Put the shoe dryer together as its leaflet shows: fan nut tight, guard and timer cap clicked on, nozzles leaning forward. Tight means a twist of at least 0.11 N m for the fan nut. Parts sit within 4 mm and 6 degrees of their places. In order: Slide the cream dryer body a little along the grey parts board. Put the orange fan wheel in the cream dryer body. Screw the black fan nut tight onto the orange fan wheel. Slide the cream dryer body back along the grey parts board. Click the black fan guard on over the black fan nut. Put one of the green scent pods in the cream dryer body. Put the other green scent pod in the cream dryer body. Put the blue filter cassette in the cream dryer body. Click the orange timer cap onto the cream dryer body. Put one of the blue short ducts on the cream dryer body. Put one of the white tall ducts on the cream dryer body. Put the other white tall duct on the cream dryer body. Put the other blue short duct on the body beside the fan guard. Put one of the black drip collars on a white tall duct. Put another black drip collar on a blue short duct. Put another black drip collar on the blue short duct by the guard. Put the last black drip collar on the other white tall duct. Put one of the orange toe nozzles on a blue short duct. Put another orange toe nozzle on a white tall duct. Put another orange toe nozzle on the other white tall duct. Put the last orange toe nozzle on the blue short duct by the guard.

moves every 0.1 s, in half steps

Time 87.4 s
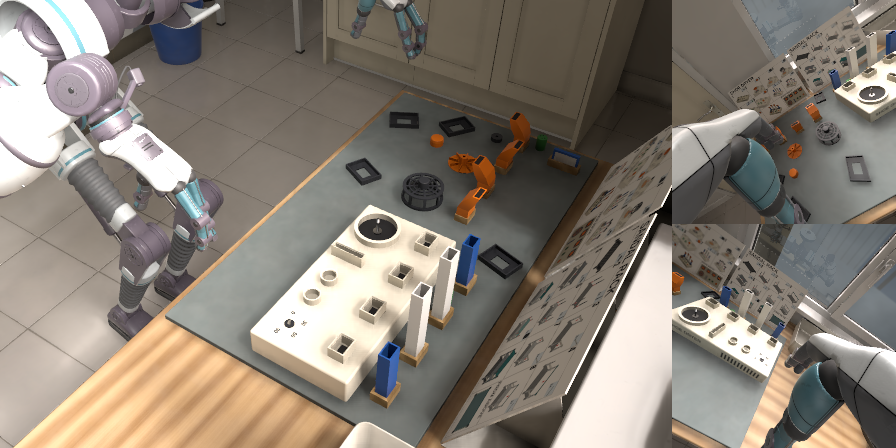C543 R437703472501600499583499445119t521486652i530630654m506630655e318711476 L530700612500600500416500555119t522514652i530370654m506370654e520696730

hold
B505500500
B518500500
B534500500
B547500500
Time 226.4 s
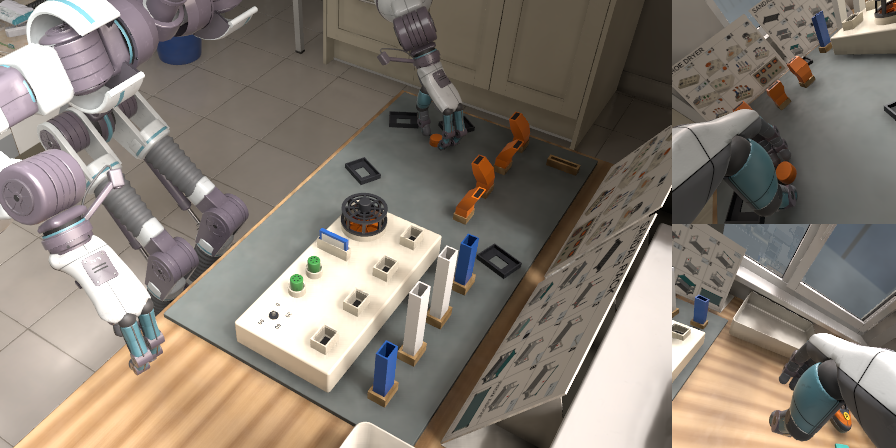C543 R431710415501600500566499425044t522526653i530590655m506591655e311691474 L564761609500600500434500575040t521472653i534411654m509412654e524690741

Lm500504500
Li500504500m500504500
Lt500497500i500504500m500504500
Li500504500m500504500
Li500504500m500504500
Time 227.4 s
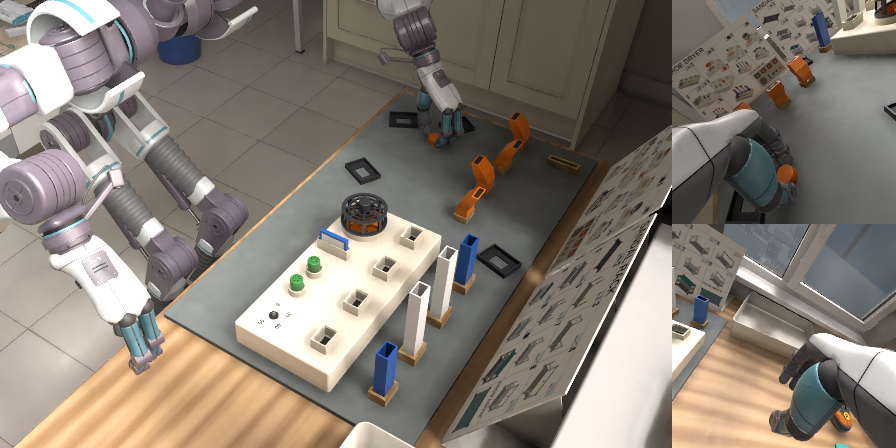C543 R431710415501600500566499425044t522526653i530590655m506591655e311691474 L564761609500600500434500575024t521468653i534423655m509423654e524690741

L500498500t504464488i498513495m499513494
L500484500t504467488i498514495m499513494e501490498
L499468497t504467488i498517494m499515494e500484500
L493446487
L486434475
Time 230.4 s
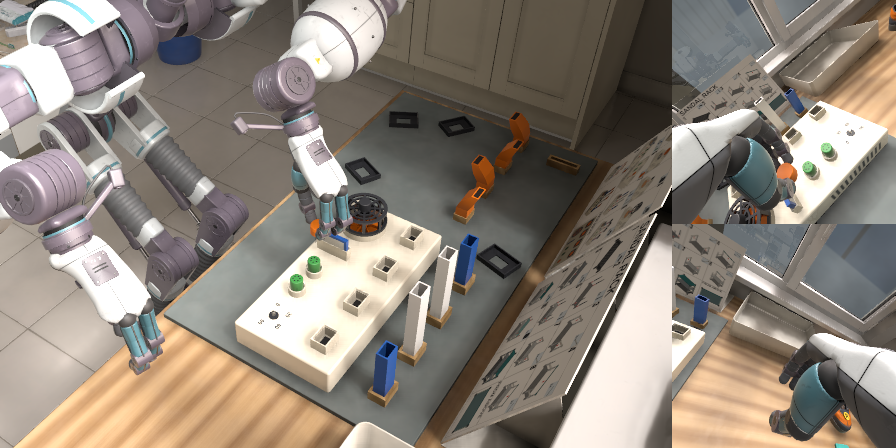C543 R431710415500600500566499425044t522526653i530590655m506591655e311692473 L494727492500600501434499575020t521463653i535422654m508423654e535659612

L444514405e449512405
L444518405e445516408
L445526408e443526409
L451530415e456556422
Re500500500 L457534429e467586432
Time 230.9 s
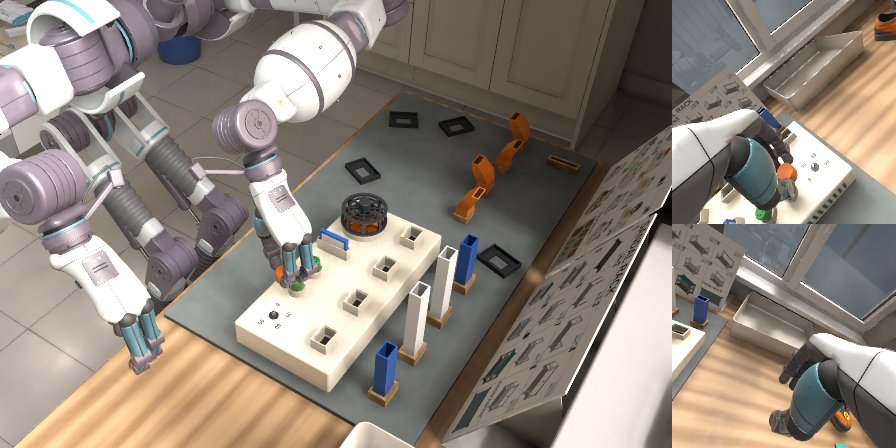C543 R431710415500600500566499425044t522526653i530590655m506591655e311692473 L481731470500600501434499575020t521463653i535422654m508423654e521665588

L474540454e482588455
L488540474e490560475
L496526489
hold
hold
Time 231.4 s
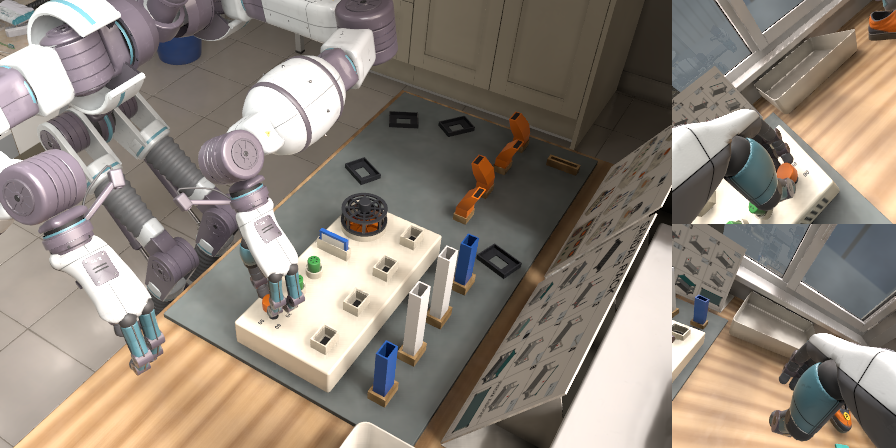C543 R431710415500600500567499425044t522526653i530590655m506591655e311692473 L476740461500600500434500575020t521463653i535422654m508423654e518678581

hold
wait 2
L502502501
L502502501
hold
hold
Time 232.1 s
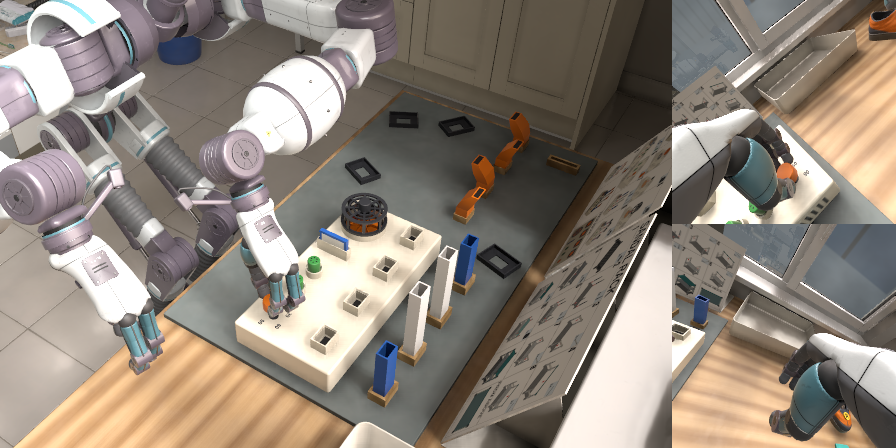C543 R431710415501600500566499425044t522526653i530590655m506591655e311692473 L476740461500600500434500575020t521463653i535422654m508423654e518678581

L503504499
L503508499497500501500
L503510499e505518503
L502510501t503468488i496518494e507530504
L500510500e504536500
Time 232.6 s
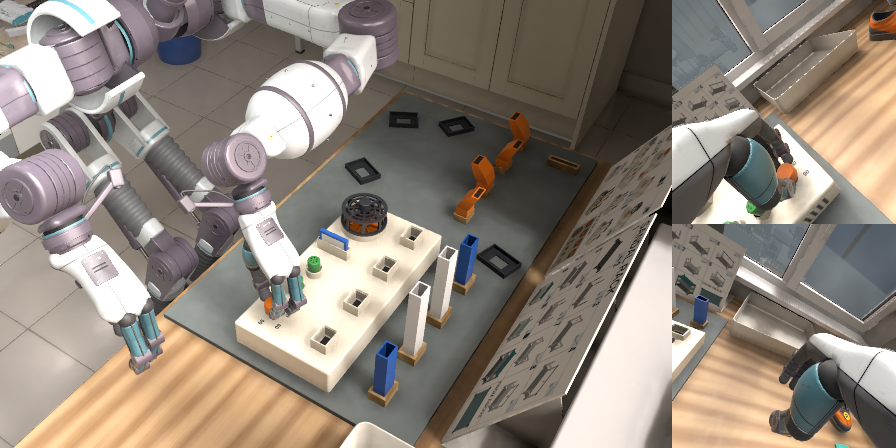C543 R431710415501600500566499425044t522526653i530590655m506591655e311692474 L477742461499600499434501575020t521463653i534422654m508423654e519682582

L498514499e503534499
L499514497e502522501
L500518500e503512504
L500518500
L500518500
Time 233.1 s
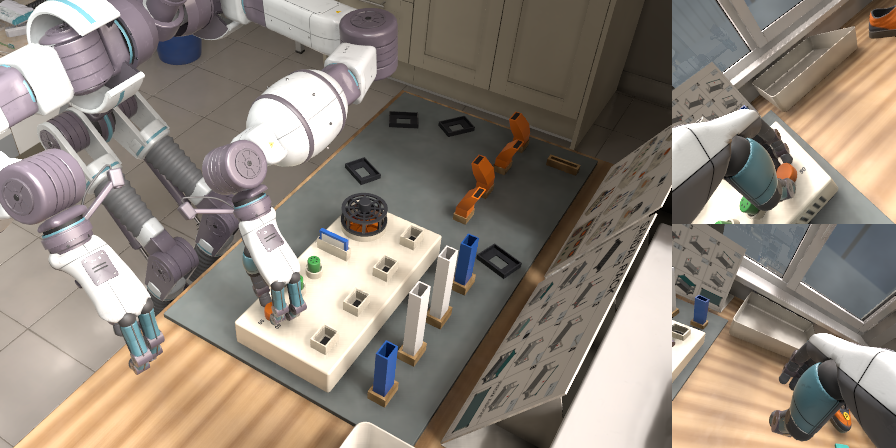C543 R431710415501600500566499425044t522526653i530590655m506591655e311691474 L477745461500600498434501575020t521464653i533422655m508423654e519687582

L500522500
L500526500
Lt504468488i498517494
hold
L500516500
L500506500
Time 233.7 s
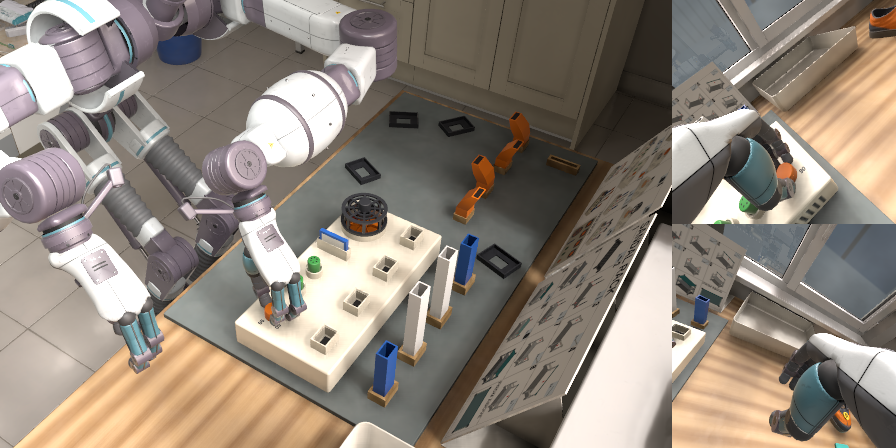C543 R431710415501600500566499425044t522526653i530590655m506591655e311691474 L477745461500600498434501575020t521463653i534422655m508423654e519688581

L500500500
L500494500
L500492500
L500492500
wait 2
L500490500t502483496i499509498m500508497
Lt500499500i500500501m500501500
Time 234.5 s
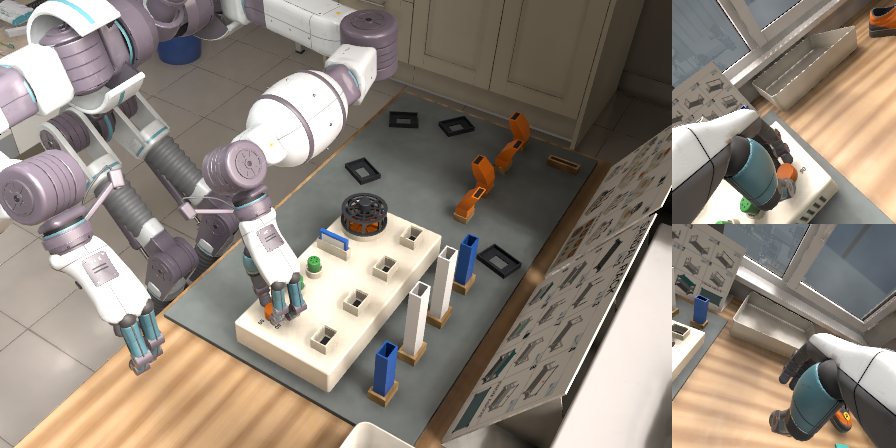C543 R431710415501600500566499425044t522526653i530590655m506591655e311691474 L477745461500600499434501575021t521464653i534422655m508423654e519687582

Lt500501500i500499500m500499500
L499492502
Lt500500499i500499499m500499499
L500500500t500501500i500498500m500499500
L500490500t500505500i500495500m500495500e500492500
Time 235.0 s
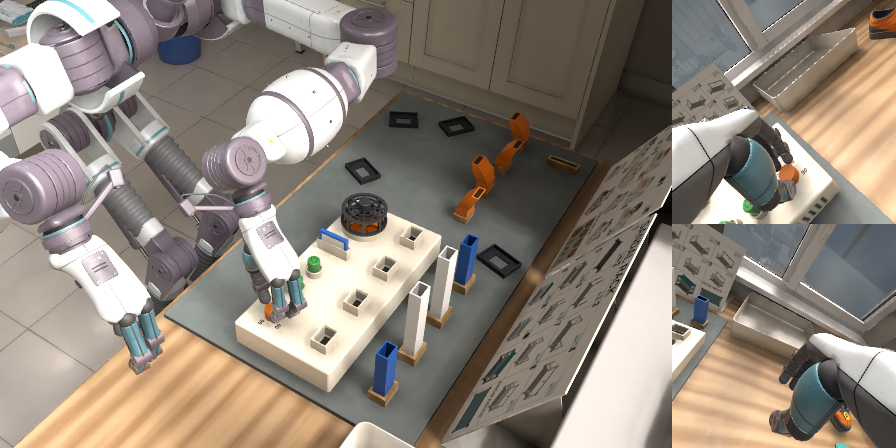C543 R431710415501600500566499425044t522526653i530590655m506591655e311691474 L477743461500600498434501575024t521465653i534420655m508421654e520687582

L500476500499500502500t500508500i500492500m500491500e501480503
L506458496498498504500t500507500m500491500
L519446489496496504500
L541446476495492506500
L563450462491490509500
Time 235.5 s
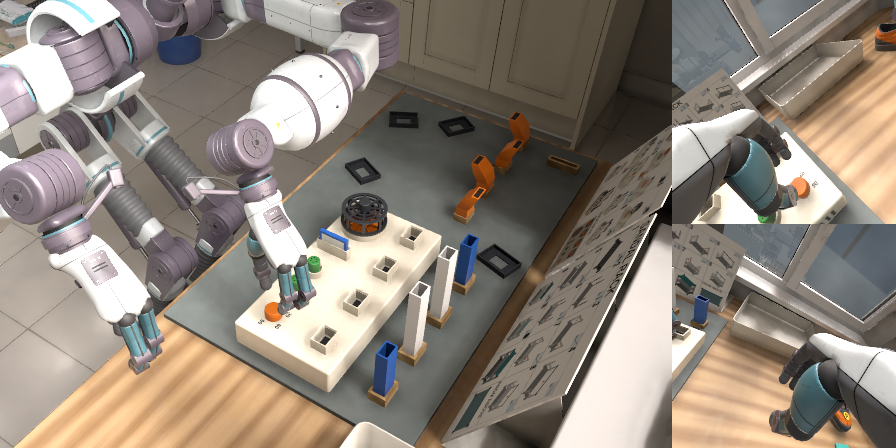C543 R431710415501600500566499425044t522526653i530590655m506591655e311691474 L481733459497600496431501573040t521473653i534412655m508412654e520682583

L580458453490488511500e503494504
L588470450489488513500e503500504
L589478448487488512500e498508495
L591486447487486509500e496518494
L592492445487486509500e490518488
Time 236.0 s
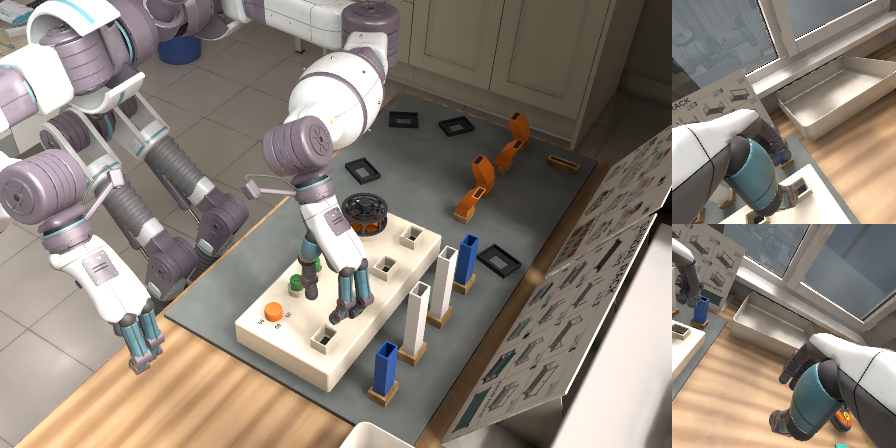C543 R431710415501600500566499425044t522526653i530590655m506591655e311692474 L500725447488598487425499566041t521473653i534412655m508411654e520684582

L589500446487488509500e488514487
L582506452485488508500e489498490
L572514460486488506500e490498488
L554516469488490505500e491506491
L536524478491492504500e494518490
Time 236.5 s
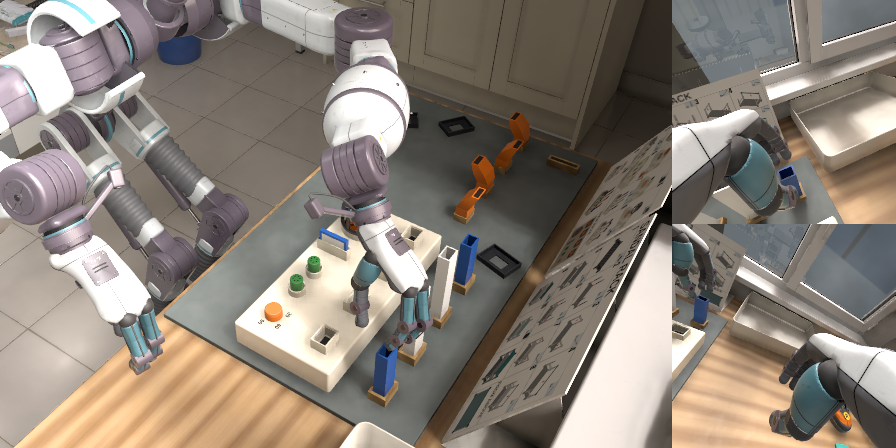C543 R431710415500600500566499425044t522526653i530590655m506591655e311692474 L521726434482595475418499558041t521473653i534412655m508411654e516685578

L520516487493494501500m501500500
hold
hold
hold
hold
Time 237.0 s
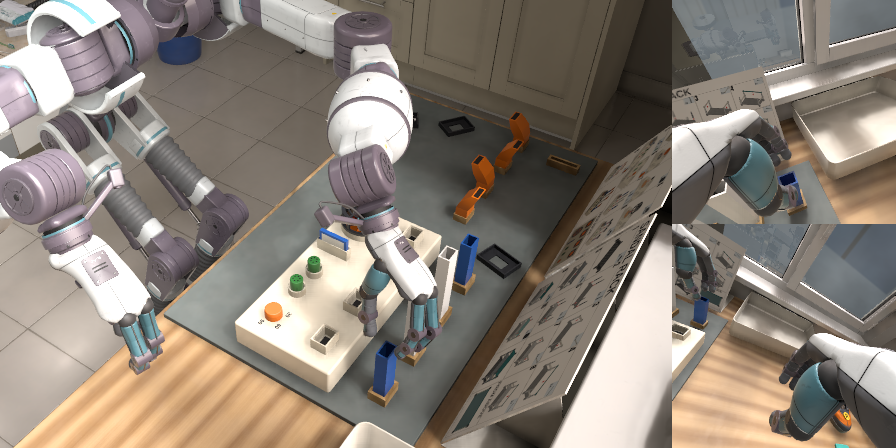C543 R431710415501600500566499425044t522526653i530590655m506591655e311692473 L524728432482594471416500555041t521473653i534412655m509411654e516687578

L500502500
hold
L498502499
hold
hold
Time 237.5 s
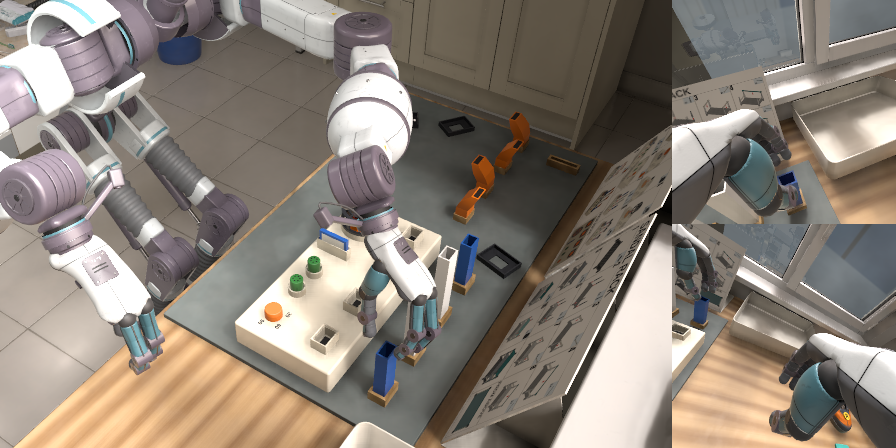C543 R431710415501600500566499425044t522526653i530590655m506591655e311692473 L524729432482594471416500555041t521473653i534412655m509411654e516687578

hold
L499516502i499502500m500501500
L499532502499500502500t500496500i499503500m500503500
L501546503t501493499i499504499m499503499
L502546501t500500501i500501500m500501500
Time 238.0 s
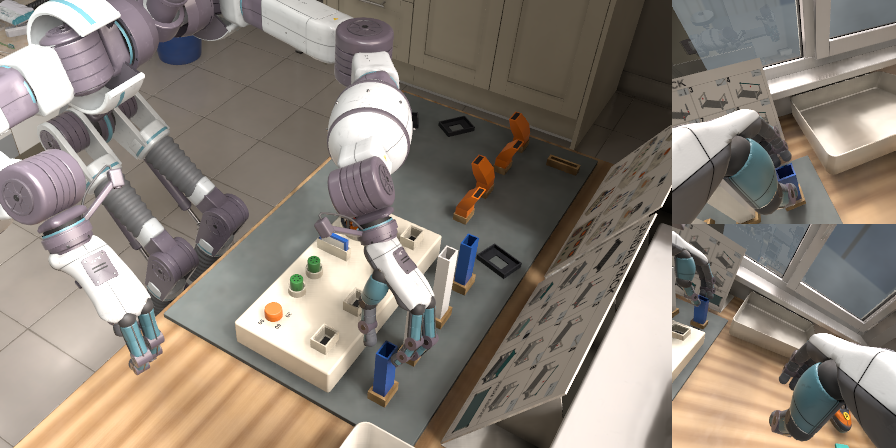C543 R431710415501600500566499425044t522526653i530590655m506591655e311692474 L524736432481594471416500555034t522469652i533415654m509414654e517690579

L500540500t500499500m500501500
L498530499t500494499i500503499m500503499
L498516499t502480495i499510498m499509497
Lt500500501i501500500m500500501
L500500500t500496499i500502500m500502500
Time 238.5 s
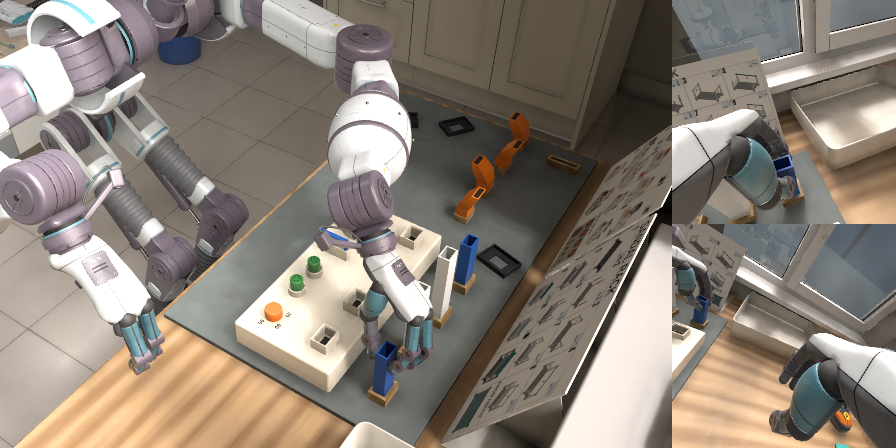C543 R431710415501600500566499425044t522526653i530590655m506591655e311692473 L524741432481594471416500555023t522462652i533419654m509418653e517694579

Lt499511502i501494501m501495502
Lt500507501i500497501m500497501
Lt500507502m500497501
Lt500502501
L500498500
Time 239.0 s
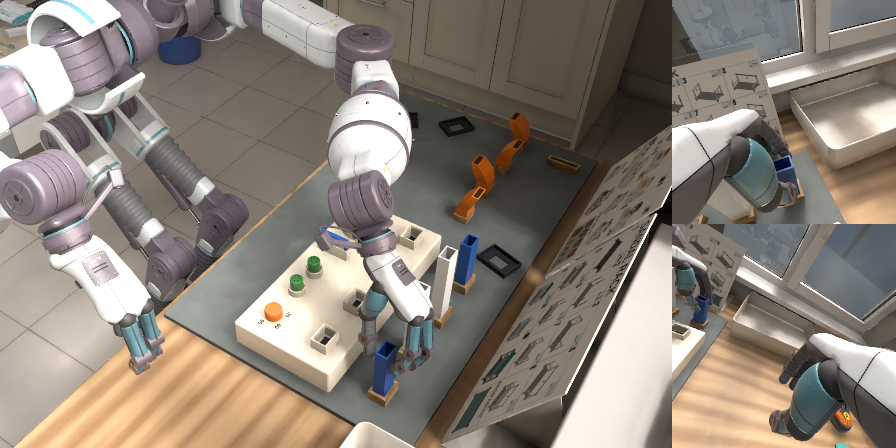C543 R431710415501600500566499425044t522526653i530590655m506591655e311692473 L524741432481594471416500555034t522470653i534415655m509415654e517694579

hold
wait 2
Lt500495500i500504500m500504500
Lt500494500i500506500m500505500
Lt500494500i500506500m500505500
Lt500495500i500506500m500505500
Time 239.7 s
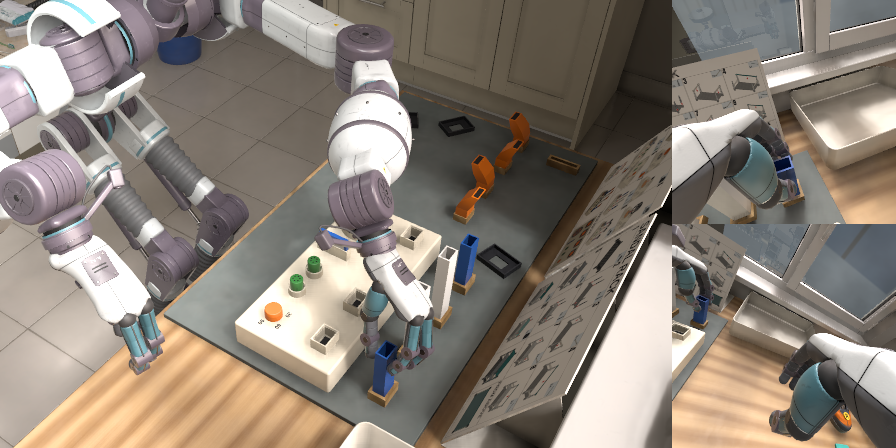C543 R431710415501600500566499425044t522526653i530590655m506591655e311692473 L524741432481594471416500555024t522464654i534420655m509419655e517694579

Lt500495500i500506500m500505500
Lt500495500i500506500m500505500
Lt500496499i500503499m500501499
Lt501488496i499505498m500504498
Lt502480493i498509496m499508496
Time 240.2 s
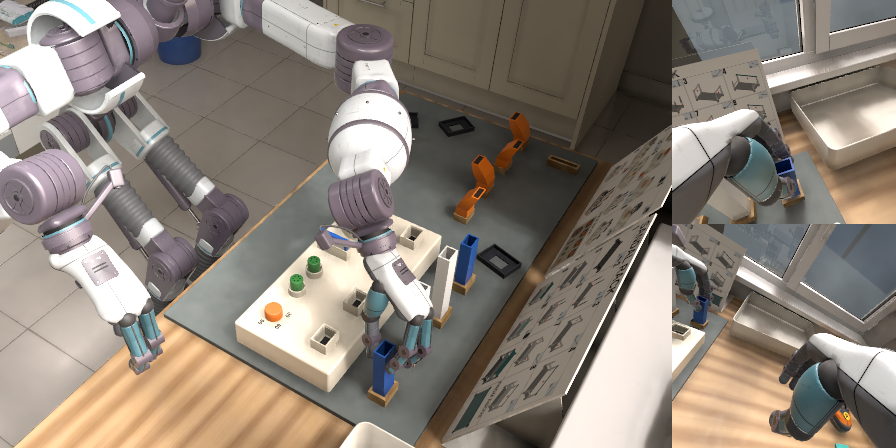C543 R431710415501600500566499425044t522526653i530590655m506591655e311692473 L524740432481594471416500555018t521462654i534424655m509422654e517694579

Lt502478493i498511496m499510496
L500494500e499488497
L500484500
L500472500
L499466502
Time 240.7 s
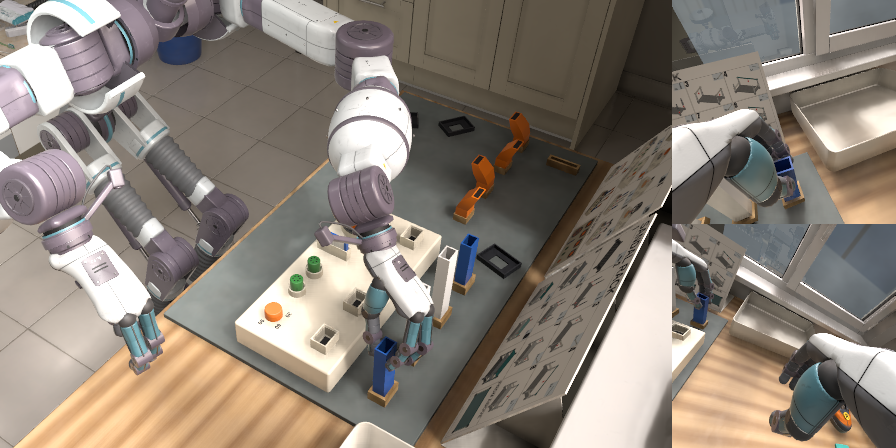C543 R431710415501600500566499425044t522526653i530590655m506591655e311692474 L524738432481594471416500555016t521460653i534424655m509423654e517692579

L498456504
L493442505
L479430512e504460504
L460424522e510452512
L443432534e516452521
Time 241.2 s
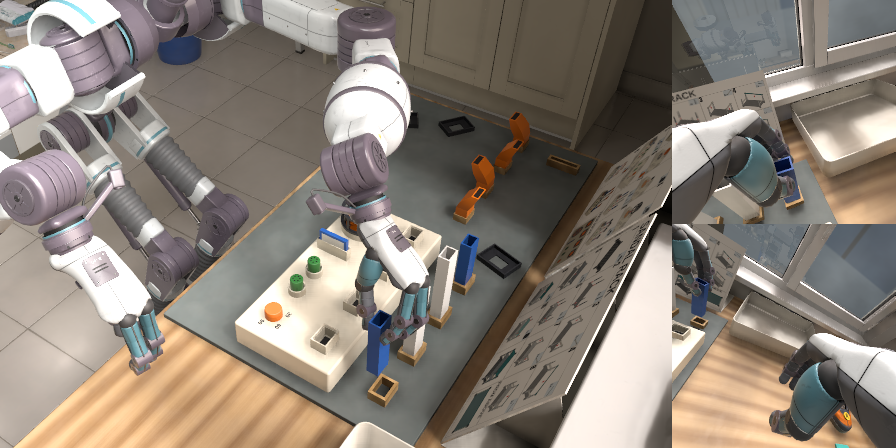C543 R431710415501600500566499425044t522526653i530590655m506591655e311692473 L520723434481594471416500555016t521460653i534424655m509423654e518683581

L429444543
L425464547
L427484544
L443502534e513492515
L462520523
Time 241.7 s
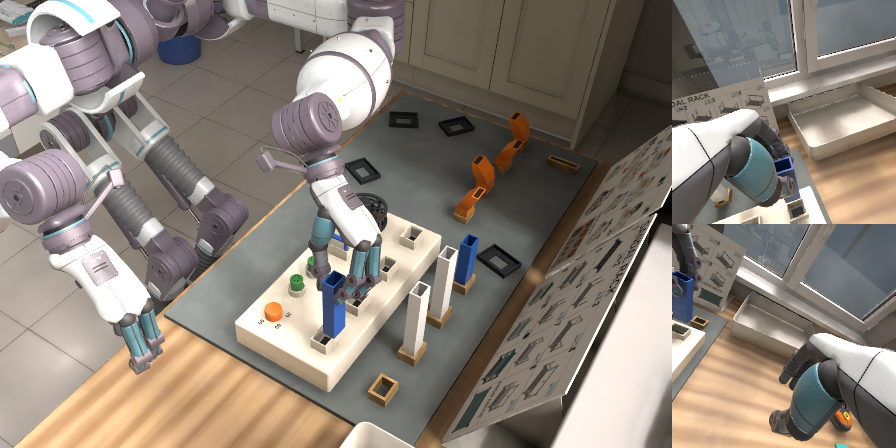C543 R431710415501600500567499425044t522526653i530590655m506591655e311692474 L503714444482594470416501555016t521460653i534424655m509423654e523677587

L480524513
hold
hold
L500500500
hold
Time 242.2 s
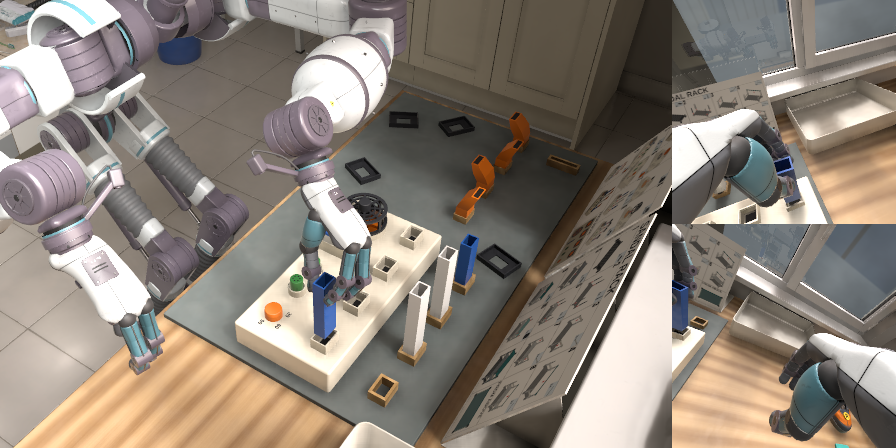C543 R431710415501600500566499425044t522526653i530590655m506591655e311692473 L499717447481594471416500555016t521460653i534424655m509423654e524678587

L500504500502498501500
L501508498504496502500
L502508496502494501500
L503506499
L500506500
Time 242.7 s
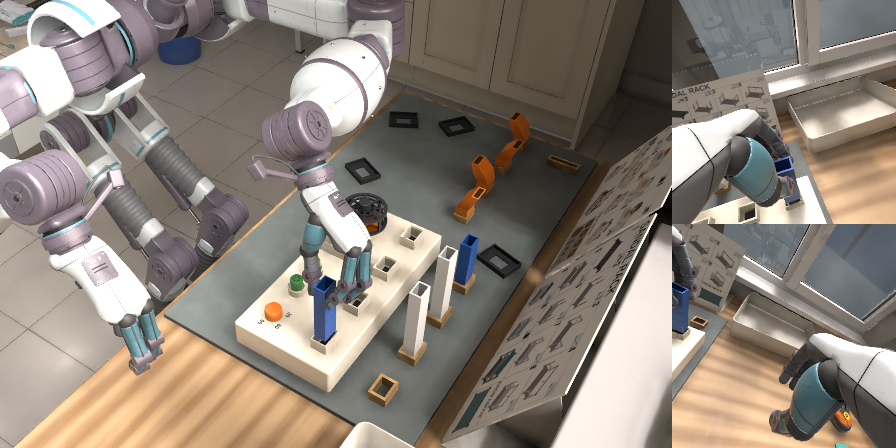C543 R431710415501600500566499425044t522526653i530590655m506591655e311692473 L500719446481594471415499552016t521460653i534424655m509423654e523679586

L500508500
L500510500
L500512500
L500514500
L500520500
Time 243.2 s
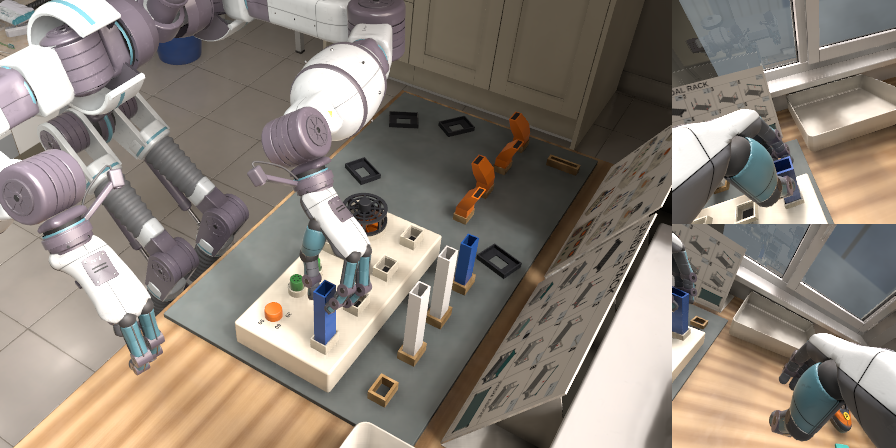C543 R431710415501600500566499425044t522526653i530590655m506591655e311692473 L500722446481594471415499552016t521460653i534424655m509423654e523681586

L500522500
L500520500
L500514500e501498503
L500510500e501500503
L500506500
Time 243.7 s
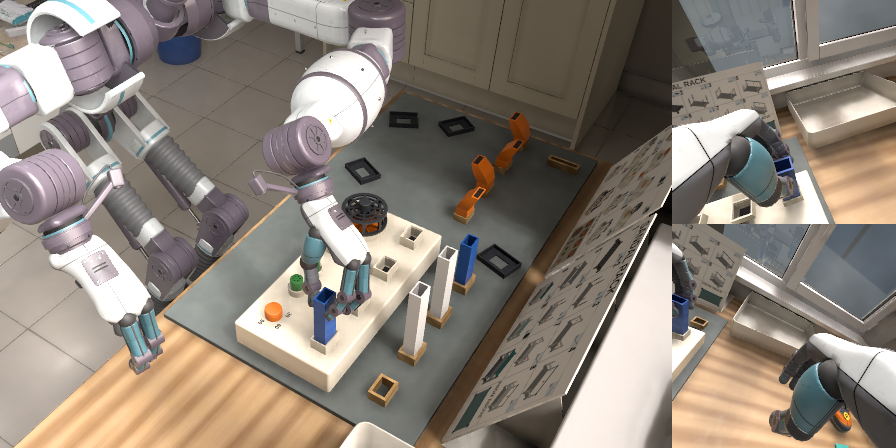C543 R431710415501600500567499425044t522526653i530590655m506591655e311691474 L500726446481594471415499552016t521460653i534424655m509423654e523682586

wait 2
L500504500t502484495i499509497m500508497
Lt501495499i500503499m500503499
Lt500501500i500499500m500499500
hold
Li499499500m500499500
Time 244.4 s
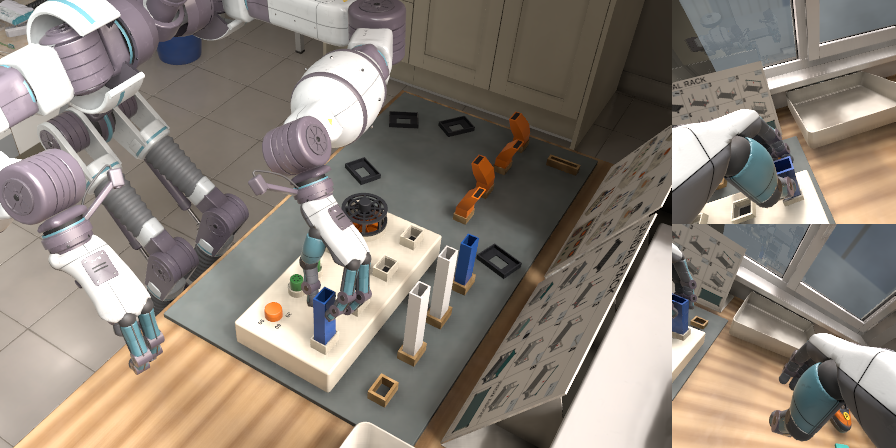C543 R431710415501600500566499425044t522526653i530590655m506591655e311692474 L500726447481594471415499552020t522462653i534423655m509421654e523683586

Lt500501500i500499500m500499500
Lt500503500i500497500m500497500
L500498500t500507500i500492500m500493500
L500488500i500493500
L500474500i500496500m500497500
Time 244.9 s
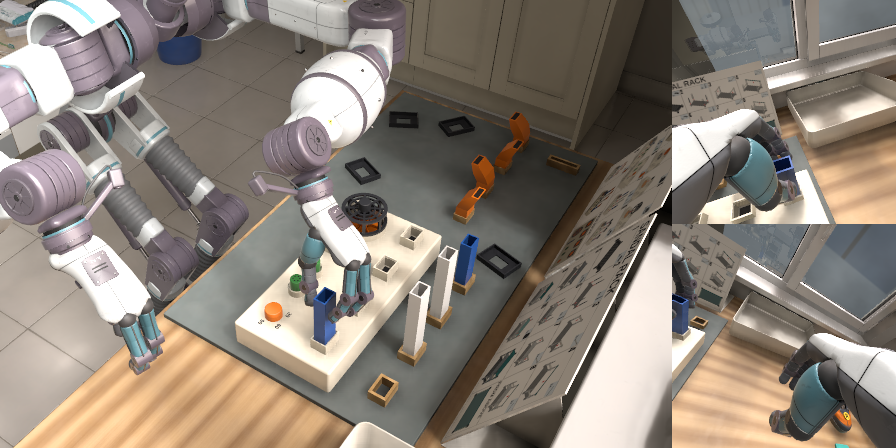C543 R431710415501600500566499425044t522526653i530590655m506591655e311692474 L500725446481594471415499552032t522468653i534416655m509415654e523682586

L500456500
L504444500502500501500e493466496
L524438501506500496500e490454497
L547442505513502491500
L574458508517502488500
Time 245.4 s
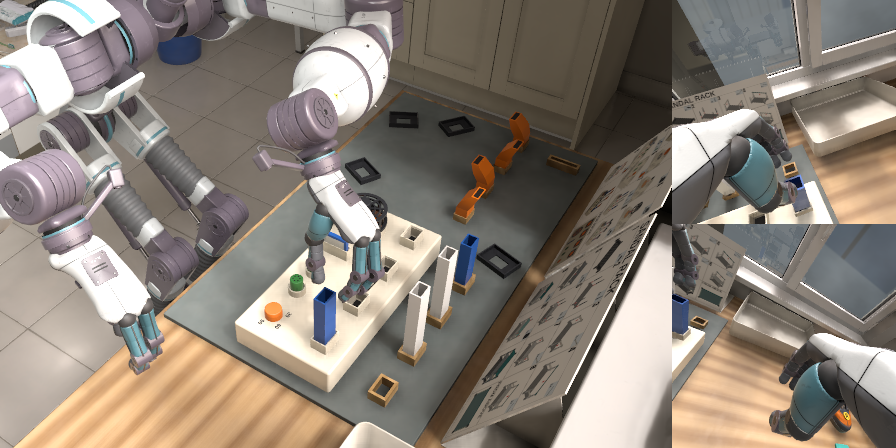C543 R431710415501600500566499425044t522526653i530590655m506591655e311692474 L503713447483595474415499552034t522469653i534415655m509415654e521674586

L591478510520502487500
L599496512521502486500
L598506511519504485500e493488496
L589512511516502486500e494492495
L575518511515502487500e493500492
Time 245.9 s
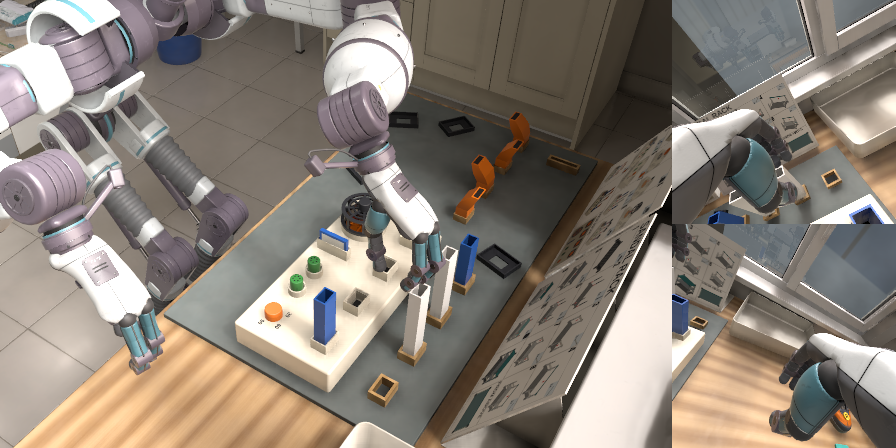C543 R431710415501600500567499425044t522526653i530590655m506591655e311691474 L529711451495600493416499555034t522469653i534415655m509415654e519670584

L553528506513502491500e492504489
L535530502509502491500e494508490
L515518501
hold
L499498502500498500500
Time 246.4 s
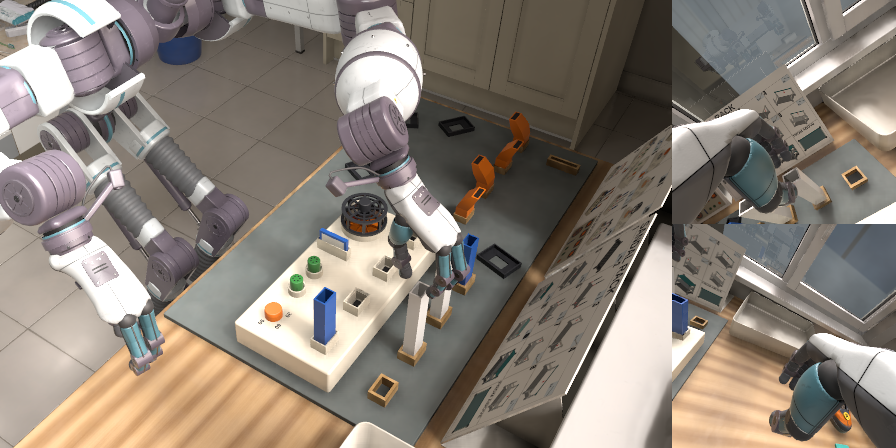C543 R431710415501600500566499425044t522526653i530590655m506591655e311692473 L537716452500600500417500556034t522469653i534415655m509415654e518672583

hold
L499500497500500500500
L499504497
L500518500
L499532502500498500500
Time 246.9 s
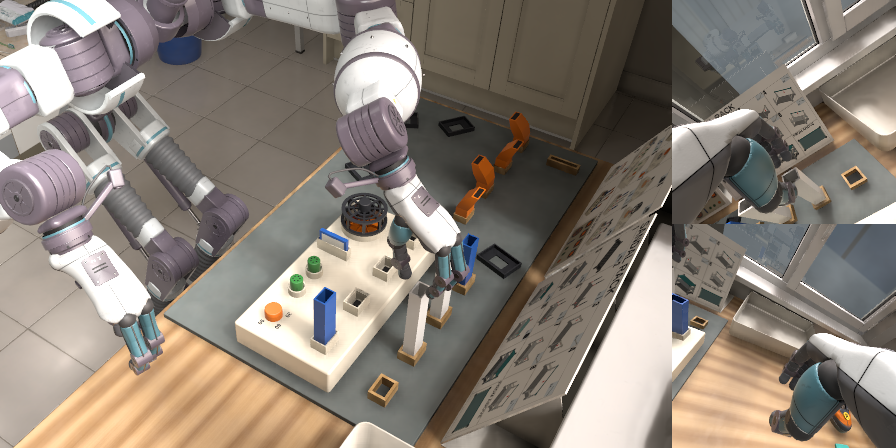C543 R431710415501600500566499425044t522526653i530590655m506591655e311692473 L537717452500600500417500555034t522469653i534415655m509415654e518672583

L499544502
L498546499
L500542500
L500530500e503512499
L500518500e501502503
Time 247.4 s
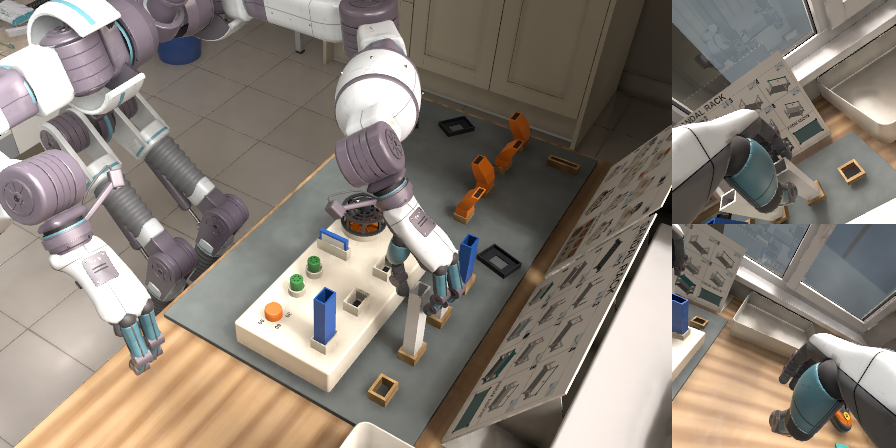C543 R431710415501600500566499425044t522526653i530590655m506591655e311692473 L537727452500600500416500554034t522469653i534415655m509415654e520678583

hold
hold
hold
Lt500497500i500502500m500502500
Lt500494500i500506500m500505500
hold
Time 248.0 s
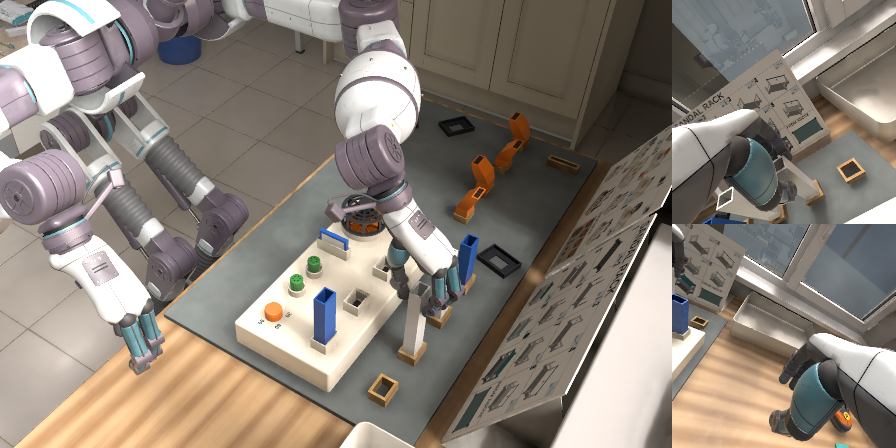C543 R431710415501600500566499425044t522526653i530590655m506591655e311692474 L537728452500600500416500554027t522466653i534418655m509418654e520677583

Lt500495500i500506500m500505500
Lt500496500i500506500m500505500
Lt500496500i500506500m500505500
Lt500501500i500501500m500502500
Lt500492498i499504499m500503499
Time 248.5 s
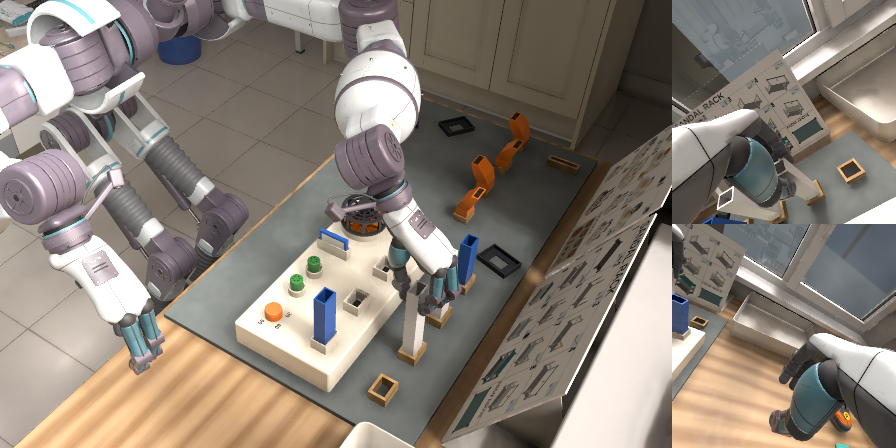C543 R431710415501600500566499425044t522526653i530590655m506591655e311692474 L537728452500600500416500554020t522464654i534424655m509423655e520677583

Lt501484495i498507497m499506497
Lt502477493i498510496m499508496
L500498500t502479493m499508496
L500488500i499511496m500509496
L500478500i499511497
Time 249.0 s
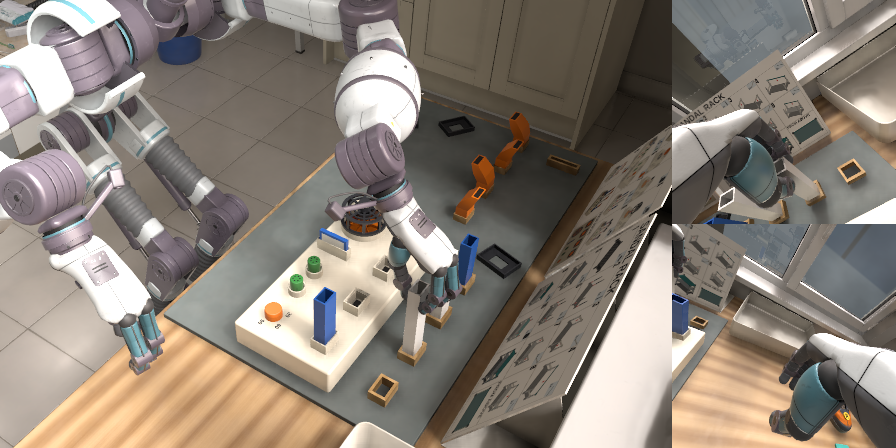C543 R431710415501600500566499425044t522526653i530590655m506591655e311692474 L537727452500600500416500554016t521461653i534424654m509423654e519677583

L500468500
L499462502
L494448504
L487434507
L470426519e501452516
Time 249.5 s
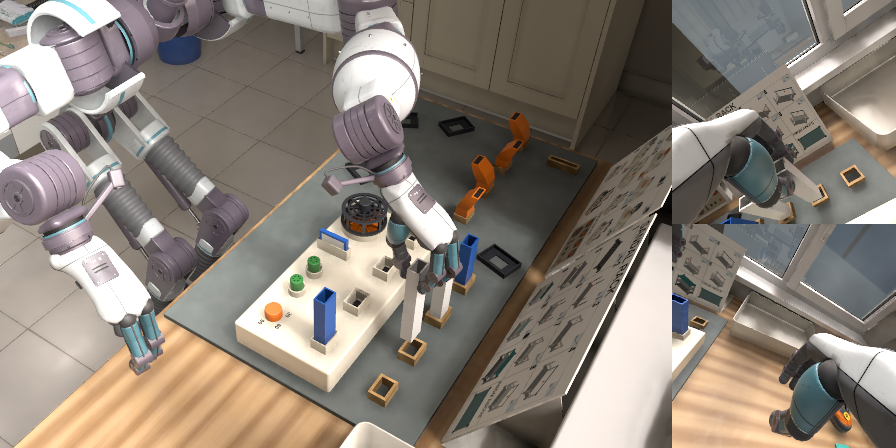C543 R431710415501600500566499425044t522526653i530590655m506591655e311692474 L535714453500600500416500554016t521461653i534424655m509423654e519672583

L454426530
L436436539
L426452546
L425474547502502501500e516472530
L434492543e514482525
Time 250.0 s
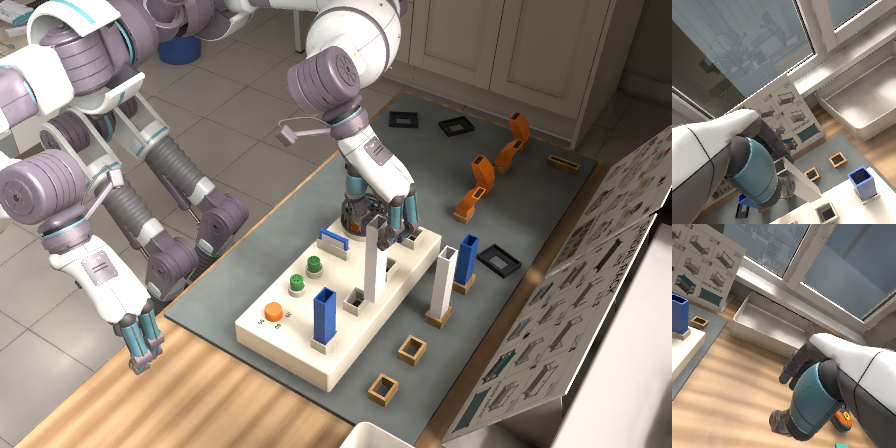C543 R431710415501600500567499425044t522526653i530590655m506591655e311692474 L518701464501600499417501555016t521461653i534424655m509423654e522662591

L452512530e512498517
L471526517501500503500e509506509
L488520505e504504502
Le502504501
hold
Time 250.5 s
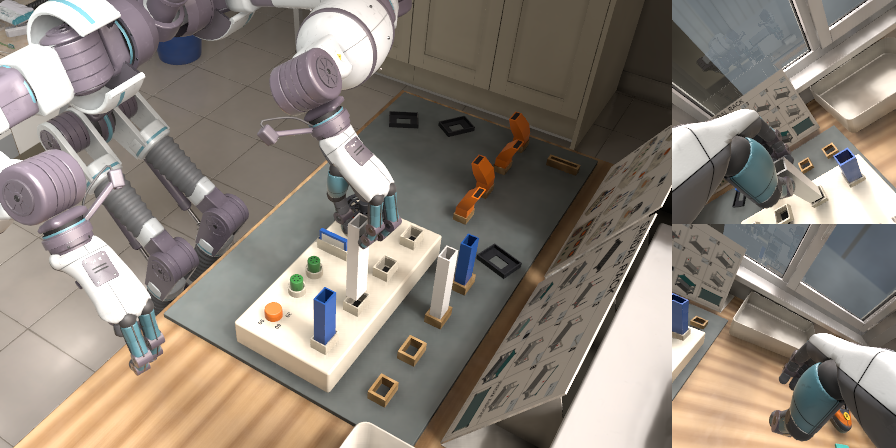C543 R431710415501600500567499425044t522526653i530590655m506591655e311692474 L513705467500600499417500555016t521461653i534424655m509423654e524662593

hold
L500506500500496500500
L502510496500492500500
L502510496
L501506498
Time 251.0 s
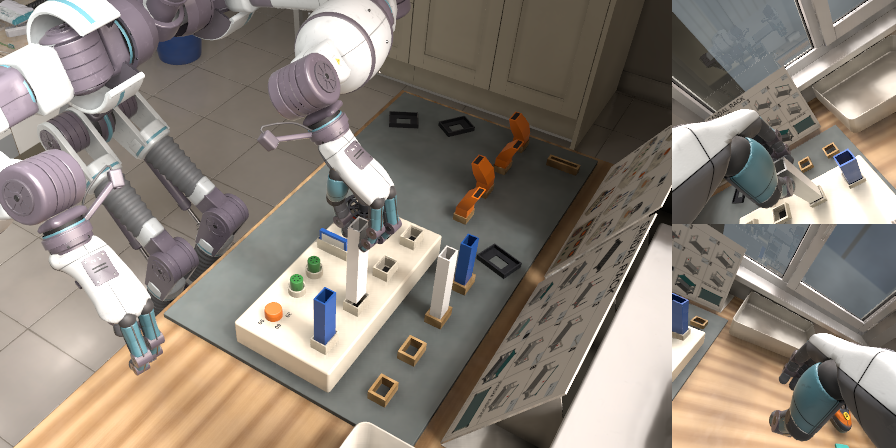C543 R431710415501600500566499425044t522526653i530590655m506591655e311691474 L513706466500600499415500552016t521461653i534424655m509423654e523662592

L502504501
L501508503
L502510501
L500512500
L500516500
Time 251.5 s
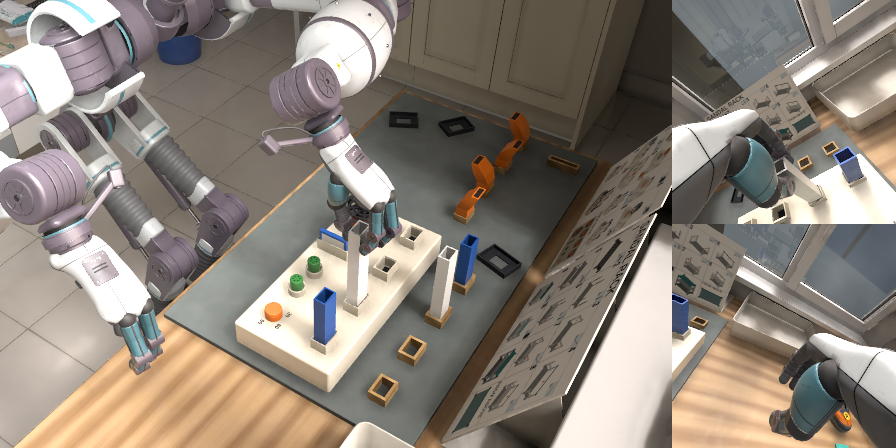C543 R431710415501600500566499425044t522526653i530590655m506591655e311691474 L513709467500600499415500552016t521461653i534424655m509423654e524663592

L500520500t503480494i498511496
L500520500
L498518499
L498514499
L500510500
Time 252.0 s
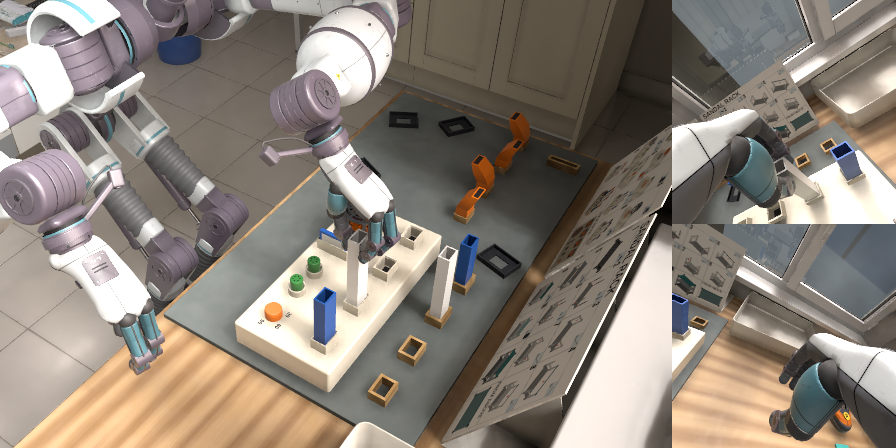C543 R431710415501600500566499425044t522526653i530590655m506591655e311691474 L513713467500600499415500552016t522461653i534424655m509423654e524666592

L500506500
hold
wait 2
L500504500t502490497i499506498m499505498
L500502500t500501500i500501500m500501500
Li500499500m500499500
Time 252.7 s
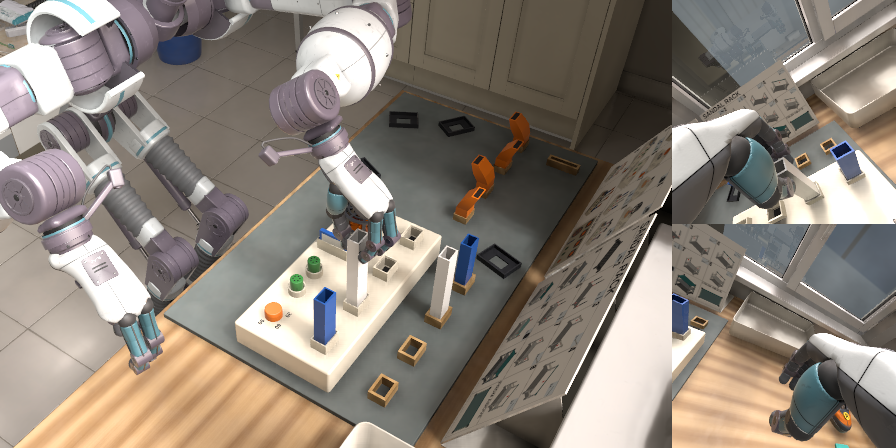C543 R431710415501600500566499425044t522526653i530590655m506591655e311691474 L513713467500600499415500552018t522462653i534424655m509423654e525666592

hold
Lt500499500i500499500m500498500
Lt500501500i500499500
Lt500504500i500494500m500495500
L500498500t500507500i500491500m500494500
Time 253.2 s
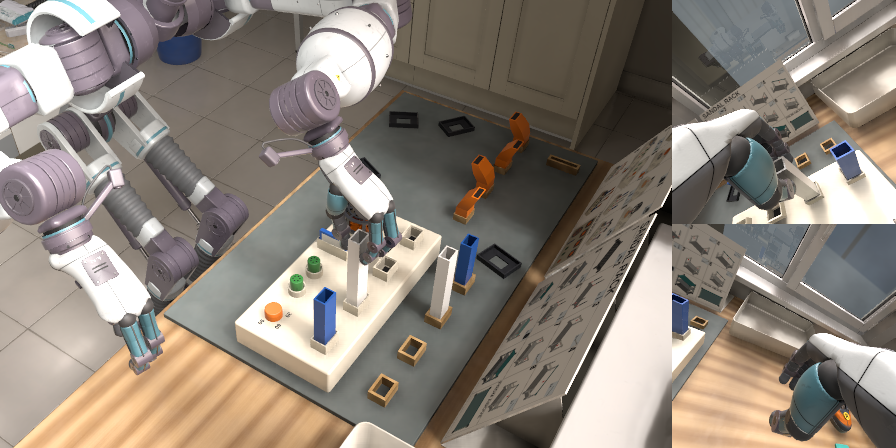C543 R431710415501600500566499425044t522526653i530590655m506591655e311691474 L513714467500600499415500552025t521465653i534420655m509419654e525667592

L500486500i500493500
L500472500t500503500i500497500e493480496
L500452500e491470500
L505438503e492468503
L535436506e500470513
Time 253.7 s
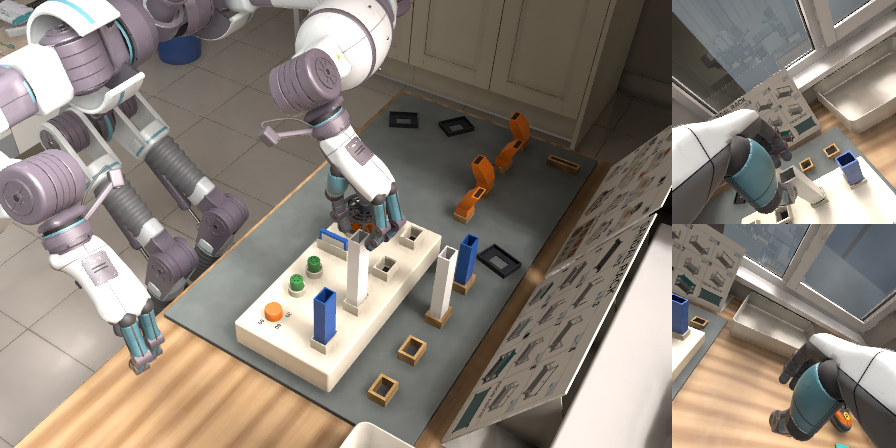C543 R431710415501600500566499425044t522526653i530590655m506591655e311691474 L513704467500600499415500552034t521470653i534415655m509415654e523661592

L568454512
L595480516500502500500
L606504517500504500500
L608524516
L601540517500502500500e529528528
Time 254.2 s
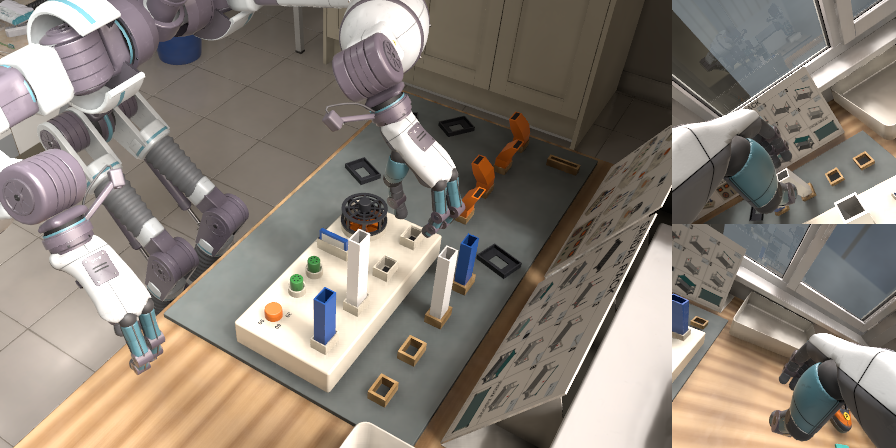C543 R431710415501600500567499425044t522526653i530590655m506591655e311692474 L538702471500600500416500554034t521470653i534415655m509415654e529663599

L585554513500502500500e525530526
L566560511e521532520
L539560506
L521548504
L505532503501502498500
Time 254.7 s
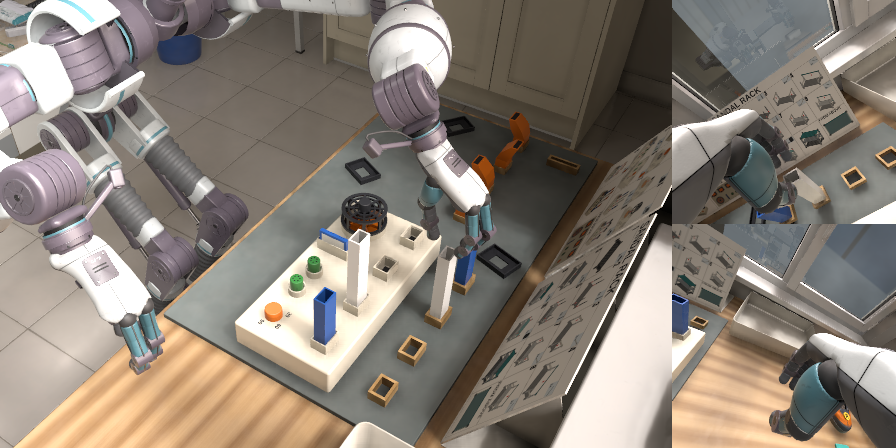C543 R431710415500600500566499425044t522526653i530590655m506591655e311691474 L551716473499600500416499555034t521470653i534415655m509415654e534671603

hold
hold
hold
hold
L500516500
